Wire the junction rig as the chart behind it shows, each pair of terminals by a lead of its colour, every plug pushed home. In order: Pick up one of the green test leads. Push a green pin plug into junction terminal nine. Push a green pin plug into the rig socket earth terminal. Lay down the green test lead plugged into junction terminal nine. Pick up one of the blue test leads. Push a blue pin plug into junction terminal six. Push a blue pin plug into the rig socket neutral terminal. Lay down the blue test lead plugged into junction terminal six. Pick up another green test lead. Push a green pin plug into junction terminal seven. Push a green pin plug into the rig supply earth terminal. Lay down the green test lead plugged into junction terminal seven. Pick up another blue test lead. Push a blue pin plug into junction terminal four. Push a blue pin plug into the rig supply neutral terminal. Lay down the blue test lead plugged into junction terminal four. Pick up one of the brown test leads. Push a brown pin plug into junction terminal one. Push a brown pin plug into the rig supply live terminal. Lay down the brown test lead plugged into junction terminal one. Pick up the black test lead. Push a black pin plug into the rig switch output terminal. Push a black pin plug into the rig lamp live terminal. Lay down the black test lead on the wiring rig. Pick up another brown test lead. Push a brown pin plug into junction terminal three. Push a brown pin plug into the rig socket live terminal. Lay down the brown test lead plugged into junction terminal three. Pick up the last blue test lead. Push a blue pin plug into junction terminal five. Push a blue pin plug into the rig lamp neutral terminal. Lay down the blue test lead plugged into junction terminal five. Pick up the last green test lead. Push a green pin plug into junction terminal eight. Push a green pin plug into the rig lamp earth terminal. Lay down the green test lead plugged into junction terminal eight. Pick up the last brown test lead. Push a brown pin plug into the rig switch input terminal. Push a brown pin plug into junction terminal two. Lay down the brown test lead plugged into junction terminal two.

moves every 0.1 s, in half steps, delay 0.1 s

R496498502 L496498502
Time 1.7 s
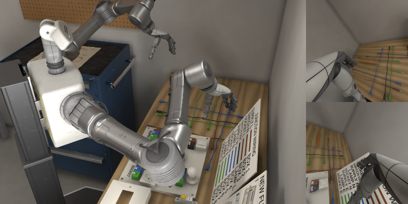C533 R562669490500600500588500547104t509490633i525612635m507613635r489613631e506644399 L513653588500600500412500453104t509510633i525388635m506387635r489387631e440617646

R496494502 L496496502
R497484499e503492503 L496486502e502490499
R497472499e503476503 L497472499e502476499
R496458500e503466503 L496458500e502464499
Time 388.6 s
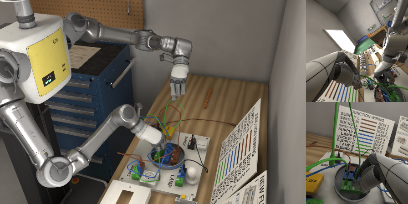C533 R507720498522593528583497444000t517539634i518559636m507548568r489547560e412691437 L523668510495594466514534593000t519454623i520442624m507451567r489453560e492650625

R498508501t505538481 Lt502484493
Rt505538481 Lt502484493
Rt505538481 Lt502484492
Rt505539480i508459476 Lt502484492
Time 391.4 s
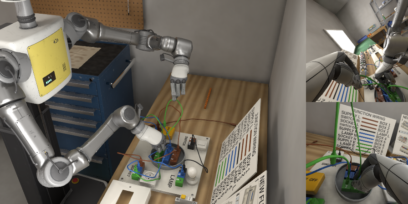C533 R507721499522593528583498444000t517539634i518556636m507548570r489545563e412692438 L523668510495594466514534593000t519454623i520442624m507451567r489453560e492650625

R493488488t499492500i498513500m499499508r500498507 Lt502484492
R488478481t499492500i498514500m499500507r500499506 Lt502484493
R486462478500490500500t499493500i499512499m499501506r500499504 L495498493t502484493
R486448471500478500500t500497500i499509499m500500503e502466445 L495498487t502484493
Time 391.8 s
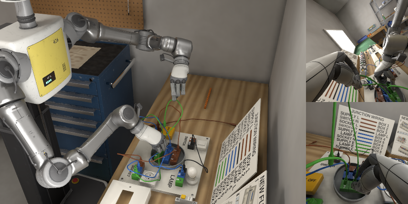C533 R506719497521593528583498445010t515531634i517569636m507547579r489544570e411690434 L523668510495594466514534593000t519454623i520442624m507451567r489453560e492650624

R489444470501470502500m500500501 L490498472t502484492
R492450471501466502500m500500499 L486498456t502484492
R495458474501464502500i500498501 L480498439t502484493
R497464473501464502500i500497501 L475498426t502484493
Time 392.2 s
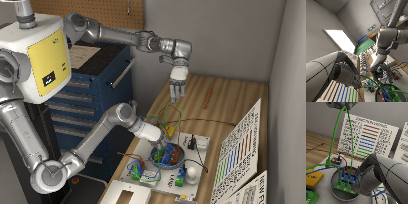C533 R504708491514594532593498464016t515529634i516575635m507547581r489543571e411681421 L521668503495594467514534593000t519454623i520442624m507451567r489453560e494651618

R500470470503464501500 L473500422t502484493
R502474464502464499500i500498500e498438440 L474498424t502484492
R503480462500464500500 L479498435t502484492
R503484462501464502500 L482496447t502484492
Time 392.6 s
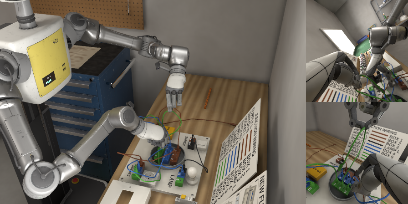C533 R504703485505594535599499489014t515529634i516572636m507547580r489543571e410669409 L516668487495594467514533593000t519454623i520442624m507451567r489453560e497653605

R506486463501466502500 L487498464t502484493
R508488462501466502500 L491498478t502484493
R506490463501468502500 L494498492t502484493
R507490465500470500500 Lt502484492
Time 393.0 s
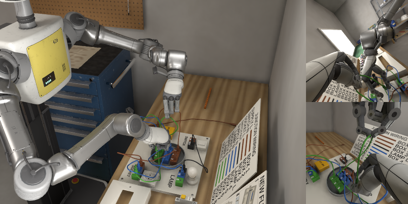C533 R505701477495594535599500514014t515529634i517572636m507547580r489543571e411657401 L514668480495594467514534593000t519454623i520442624m507451567r489453560e498653600

R504492474502478499500 Lt502484492
R502494484502486499500 Lt502484492
Lt502484493
R499498498 L498498501t502484493
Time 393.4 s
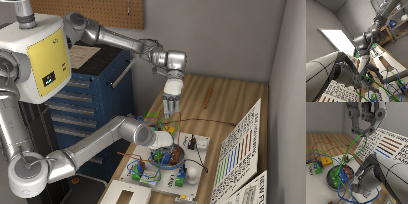C533 R506700472490593535596500528014t515529634i517572636m507547580r489543571e412651398 L514668480495594467514534593000t519454623i520442624m507451567r489453560e498653600

Lt502484493
Lt502484492
Lt502484492
Lt502484492
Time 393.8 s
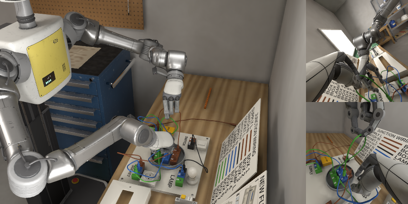C533 R506700471490593535596500528014t515529634i517572636m507547580r489543571e412651398 L514668480495594467514534593000t519454623i520442624m507451567r489453560e498653600

R497498503500498500500 Lt502484493
Lt502484493
R499500503 L499498503t502484493
R499500503 Lt502484492
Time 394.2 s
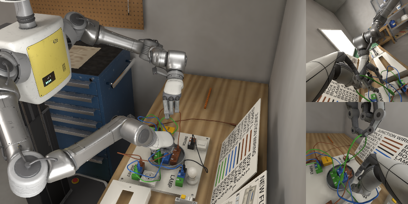C533 R506700472490593535596500529014t515529634i517572636m507547580r489543571e412651398 L514668480495594467514534593000t519454623i520442624m507451567r489453560e498653600

Lt502484492
Lt502484493
Lt502484493
Lt502484493
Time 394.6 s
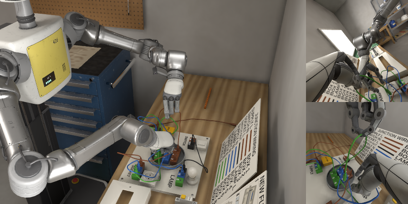C533 R506700472490593535596500529014t515529634i517572636m507547580r489543571e412651398 L515668480495594467514534593000t519454623i520442624m507451567r489453560e498653600

Lt502484492
Lt502484492
Lt502484492
Lt502484493
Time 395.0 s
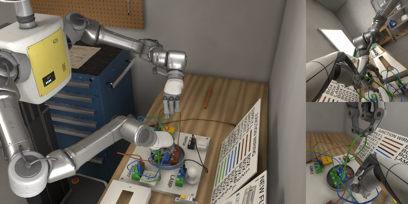C533 R506700472490593535596500529014t515529634i517572636m507547580r489543571e412651398 L515668480495594467514534593000t519454623i520442624m507451567r489453560e498653600

Lt502484493
Lt502484493
Lt502484492
Lt502484492
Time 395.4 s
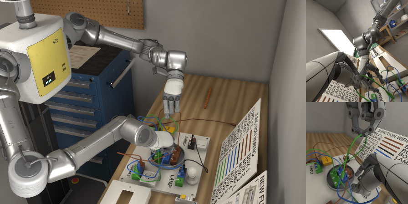C533 R506700472490593535596500529014t515529634i517572636m507547580r489543571e412651398 L515668480495594467514534593000t519454623i520442624m507451567r489453560e498653600

Lt502484493
Lt502484493
Lt502484493
Lt502484492
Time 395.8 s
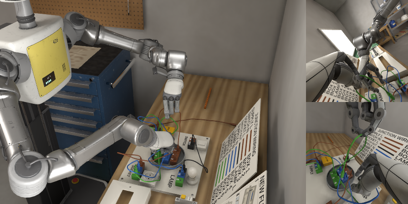C533 R506700472490593535596500529014t515529634i517572636m507547580r489543571e412651398 L515668480495594467514534593000t519454623i520442624m507451567r489453560e498653600

R496498510500500504500t500496500i500503500 Lt502484492
R495500524501500508500i499504500 Lt502484492
R494502542502502510500i500504500 Lt502484493
R490502552504502509500 Lt502484493
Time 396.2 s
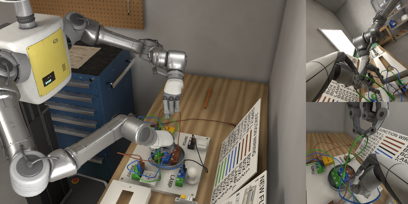C533 R505700475486593535596503529019t515526634i516575636m507547580r489543571e415651400 L514668480495594467514534593000t519454623i520442624m507451567r489453560e498653600

R486498549503500507500t500499500 Lt502484493
R489498535 L496498502t502484492
R493498520 Lt502484492
Lt502484493
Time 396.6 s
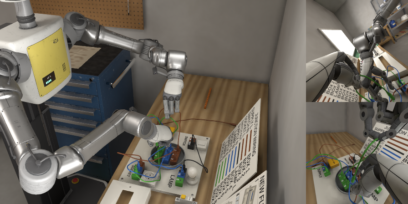C533 R503700484482591537596507528020t514525634i517577636m506547580r489543571e417653403 L514668480495594467514534593000t519454623i520442624m507451567r489453560e498653600

Lt502484493
Lt502484493
Lt502484492
Lt502484492
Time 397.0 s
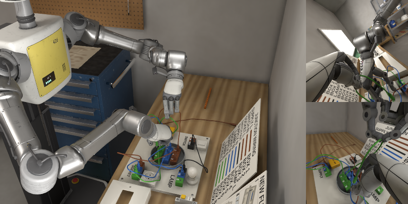C533 R503700484482591537596507528021t514525634i517577636m506547580r489543571e417653403 L514668480495594467514534593000t519454623i520442624m507451567r489453560e498653600

Rt500503500i499497500 Lt502484492
R498498501504500498500t501505500i500494500 Lt502484493
R498498501507500497500t501505500i500494500 Lt502484493
R498500501t501505500i500494500 Lt502484493
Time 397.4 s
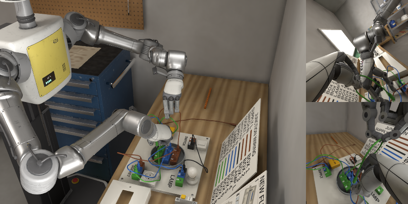C533 R503700484483591538596506529015t515528634i517573636m507547580r489543571e416654403 L514668480495594467514534593000t519454623i520442624m507451567r489453560e498653600

Rt501504500i500494500 Lt502484492
Rt500504500i500494500 Lt502484492
Rt501504500i501493500 Lt502484493
Rt501504500i501493500 Lt502484493
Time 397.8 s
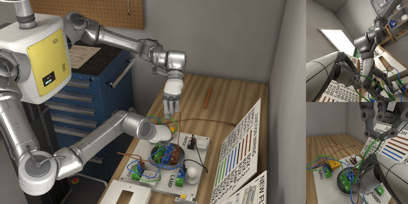C533 R503700484484590540596505529006t516534634i517565636m506547580r489543571e416654403 L514668480495594467514534593000t519454623i520442624m507451567r489453560e498653600

Rt501504500i501493500 Lt502484493
Rt501504500i501493499 Lt502484492
Rt501509497i502489496m500500499r500500499 Lt502484492
Rt502524491i504477489m500500497r500500497 Lt502484492
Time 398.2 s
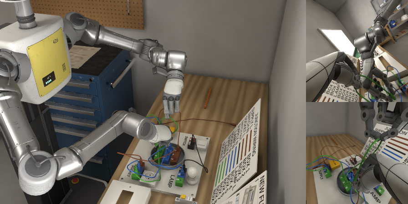C533 R503700484484590540596505529002t516536635i518560636m506547580r489543571e416654403 L514668480495594467514534593000t519454623i520442624m507451567r489453560e498653600

Rt505536482i507466480m500500496 Lt502484493
Rt505538481i507465478r500500497 Lt502484493
Rt505538481i508464478m500500497r500500497 Lt502484493
Rt505537482m500500497r500500497 Lt502484492
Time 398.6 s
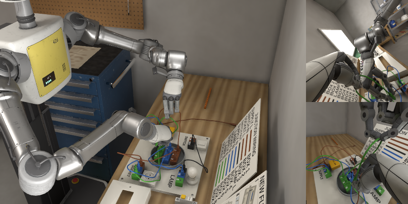C533 R503700484484590540596505529000t517538634i518559635m506547576r489543568e416654403 L514668480495594467514534593000t519454623i520442624m507451567r489453560e498653600

Rt505537482i508463479m500500497r500501497 Lt502484492
R499496498500502500500t505537482m500500497r500501497 L500498500t502484493
R509492485499508498500t505537482m500500497r500501497 L512502497t502484493
R522488469499516498500t504537482i508463478m500500497r500501497 L525506492t502484493
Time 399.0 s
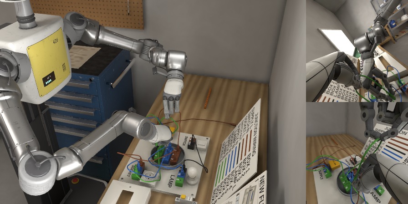C533 R504700484484590540596505528000t517538634i517559636m507548573r489544564e416654402 L515668480495594467514534593000t519454623i520442624m507451567r489453560e498653600

R537482449497528497500t504537482m500500497 L539510485t502484492
R547476437494534496500t504537482m500500497r500501498 L552512480t502484492
R551474431494538496500t504537481m500501497r500502499 L557512480t502484493
R553476432494538496500t505537481e507494501 L558514482t502484493
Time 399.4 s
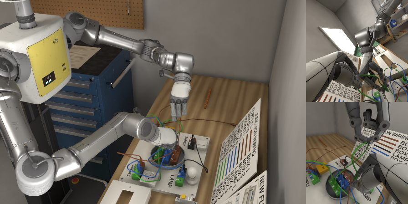C533 R513696472494592540600503508000t517538634i518559636m507548569r489545561e415654402 L524670476495594467514534593000t519454623i520442624m507451567r489453560e499651594

R551480435494538496500t504537482 L554520484t502484493
R545494442493538494500t504536482 L549534488t502484492
R530530459493536494500t504537482 L536562498t502484492
R518562475494534496500t504537482 L523588508t502484493
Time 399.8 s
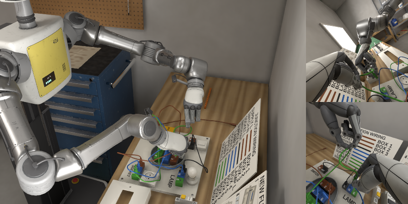C533 R523695459507593536598500481000t517538634i518559636m507549568r489547560e416657404 L536677473495594467514534593000t519454623i520442624m507451567r489453560e499652587

R505582491495530498500t504537482 L508594509t502484493
R500578500496524495500t504537482 L501582506t502484493
R495560504497518497500t504537482 L496556502t502484493
R495536504t505538482i508461478e498526520 L496534502t502484493
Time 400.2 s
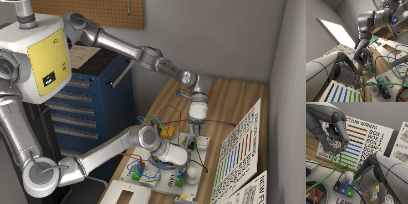C533 R525710456515594531593498462000t517538634i518559636m507549568r489547560e413669411 L538695474495594467514534593000t519454623i520442624m507451567r489453560e496660586

R497516503499504498500t505538482e504508509 L498514501t502484492
R498504501499502498500t505538481 Lt502484492
Rt505537481i509459476 Lt502484493
Rt505537481 Lt502484493
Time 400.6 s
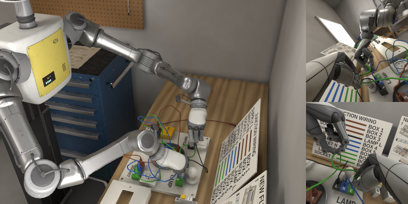C533 R525713456517594530591497459000t517539634i517560636m507549567r489547560e413670411 L538698474495594467514534593000t519454623i520442624m507451567r489453560e495661585

Rt505537481 Lt502484493
R499502503499500498500t505537481 Lt502484493
R496510502497500493500t505537481 L496498502t502484492
R494518502494500492500t505537481 Lt502484492
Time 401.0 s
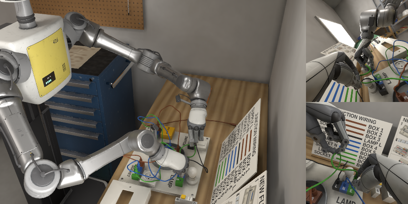C533 R525714456518594530591496459000t517539634i517560636m507549567r489547560e412671412 L538698474495594467514534593000t519454623i520442624m507451567r489453560e495661585

R494522502t505537481 Lt502484493
R497520503t505537481 Lt502484493
R499518503t505537481 Lt502484493
R498512501t505537481 Lt502484492
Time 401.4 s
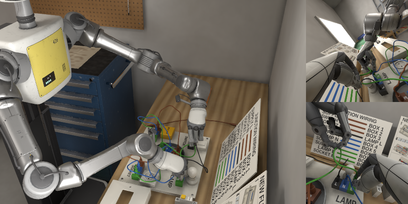C533 R525718457521594528591492459000t517539634i517560636m507549567r489547560e411674414 L538698474495594467514534593000t519454623i520442624m507451567r489453560e495661585

R498510501t505537481 Lt502484492
R498508501t505537481 Lt502484493
Rt505537481 Lt502484493
Rt505537481 Lt502484493
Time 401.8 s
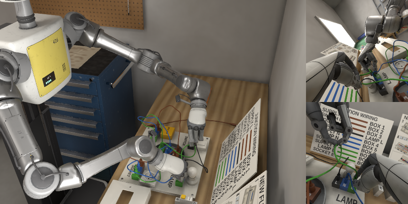C533 R525720457521594528591492459000t517539634i517560636m507549567r489547560e410675414 L537698474495594467514534593000t519454623i520442624m507451567r489453560e495661585

Rt505537481 Lt502484492
Rt505537481 Lt502484492
R496504502t505540479i509456474 Lt502484493
R496510502t506540479i510456473 Lt502484493
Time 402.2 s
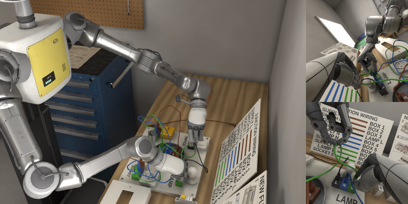C533 R525720457521594528591492459000t517540634i517560636m507549567r489547560e410675414 L538698474495594467514534593000t519454623i520442624m507451567r489453560e495661585

R494518502t506540479 Lt502484493
R495522504500500500500t505540479 Lt502484492
R494522502t505539479i510454473 Lt502484492
R494526502t505539479 Lt502484493
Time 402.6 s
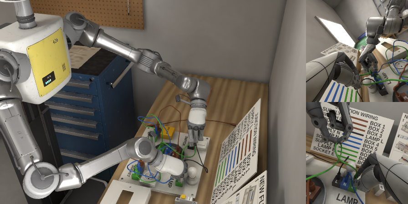C533 R525721457522594528591491460000t517541633i517561637m507549567r489547560e410676415 L537698474495594467514534593000t519454623i520442624m507451567r489453560e495661585

R494530502t505539478i510454472 Lt502484493
Rt505537479i511452471 Lt502484493
Rt505537479 Lt502484492
Rt505537480 Lt502484492
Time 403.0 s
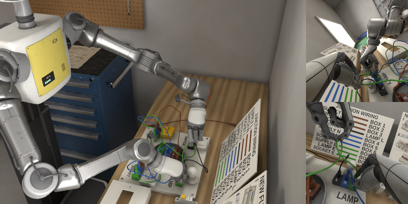C533 R524723457522593528591491460000t517543633i517563637m507549567r489547560e409677416 L537698474495594467514534593000t519454623i520442624m507451567r489453560e495661585

Rt505537480 Lt502484493
R499514503t504533484i509456477r500500499 Lt502484493
R499508503t503525489i507463483 Lt502484493
R501502502t501518494i505471489m500500499 Lt502484492
R502500499t501513496i504477492 Lt502484492
R500496500t501511497i503481494 Lt502484493
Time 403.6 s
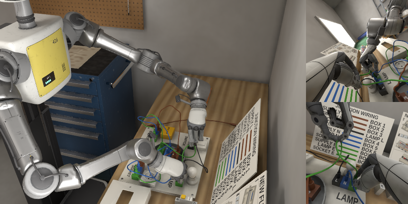C533 R525723456521594528591491459000t517539634i518561637m507549567r489547560e410677415 L538698474495594467514534593000t519454623i520442624m507451567r489453560e495661585

R499496503t501510497i502484495m500500501 Lt502484493
R499494503t501509498i500486496 Lt502484493
Rt501509498i501488496m500500502r500500501 Lt502484492
Rt501509498i501489497r500499502 Lt502484492
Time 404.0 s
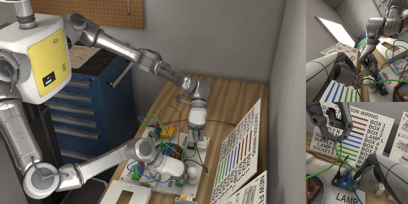C533 R525722456521594528591492459001t516537635i518559637m507549568r489547560e410676415 L538698474495594467514534593000t519454623i520442624m507451567r489453560e495661585

Rt501509498m500499503r500499503 Lt502484493
Ri501490497r500499503 Lt502484493
Rt501508498i501491498m500499503 Lt502484493
Rt500503499i500498499m500499504r500499504 Lt502484492
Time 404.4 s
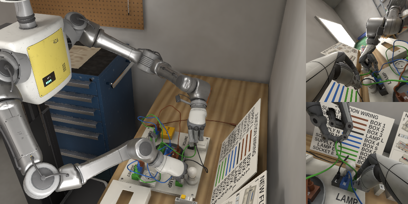C533 R525722456521594528591492459001t516537635i517560637m507548571r489546563e410676415 L538698474495594467514534593000t519454623i520442624m507451567r489453560e495661585

R496492500t499496499i499507499m500500507r500498506e506490493 Lt502484492
R494482492t499493499i499511498m500500508r500498507 Lt502484493
R492464482500498500500t499492499i499511498 L491498495t502484493e503494492
R487442469501494502500i499507500m500500502 L478498479t502484493
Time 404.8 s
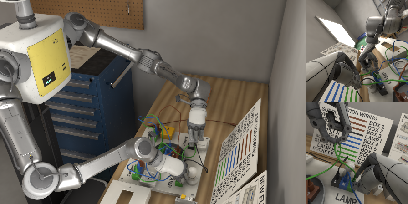C533 R524719455521594528591492460011t515531634i517569635m507547580r489543571e409674412 L537698474495594467514534593000t519454623i520442624m507451567r489453560e495660585

R485424459501490502500t500498500 L461500460t502484492
R482414453502486504500 L439504439t502484492
R482412447504486505500i500499500 L427506425t502484493
R481416441504486505500 L422506418t502484493
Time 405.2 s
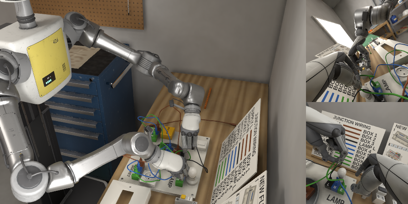C533 R521703445516594531594494467014t515529634i516572636m507547580r489543571e407660401 L527699462495594467514534593000t519454623i520442624m507451567r489453560e494663579

R479422435502486504500 L422514420t502484493
R477430430502486504500e479412450 L427532427t502484492
R475434426502486504500e475416456 L437554438t502484492
R476436423502488504500e476422464 L449572452t502484492
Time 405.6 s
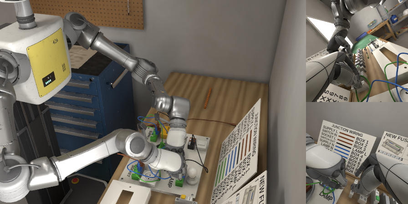C533 R516688431511594533597497477014t515529634i516572636m507547580r489543571e401643390 L512706446495594467514533593000t519454623i520442624m507451567r489453560e488668568

R478440427502490504500 L464574467t502484493
R479446435502490504500 L477558482t502484493
R482454447502492504500 L485534491t502484492
R487468464501494502500 L493514499t502484492
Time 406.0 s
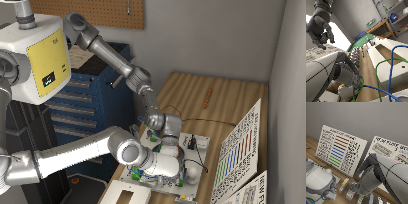C533 R512677416507593535599499484014t515529634i516572636m507547580r489543571e395631385 L507718441495594467514534593000t519454623i520442624m507451567r489453560e483673563

R492480482 Lt502484492
L499498503t502484493
Lt502484493
R499500503 Lt502484493
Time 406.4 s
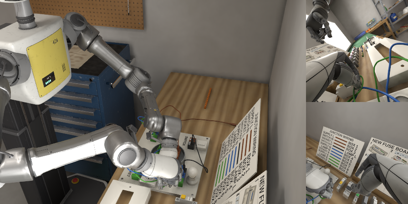C533 R511675414506593536599499485014t515529634i516572636m507547580r489543571e394629384 L507719441495594467514534593000t519454623i520442624m507451567r489453560e483673562

Lt502484492
Lt501486494i502512493m500500501
Lt498501503i499498503m500501505r500502504
L499496503t494525510i497477510m500501509r500501507
Lt493537510i497468510m500501507r500503509
Lt493538505i498469506r500501506
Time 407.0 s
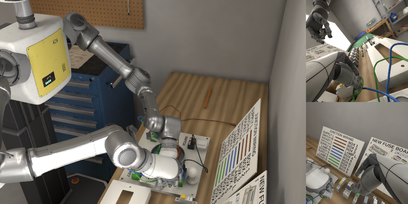C533 R511675414506593536599500485014t515529634i516572636m507547580r489543571e394629384 L507719441495594467514534593011t516468631i517429632m507453574r489455566e483673562

Lt497520500m500500505r500501504
Lt499505499i500494500
Lt500499500i500499500
Lt500498500
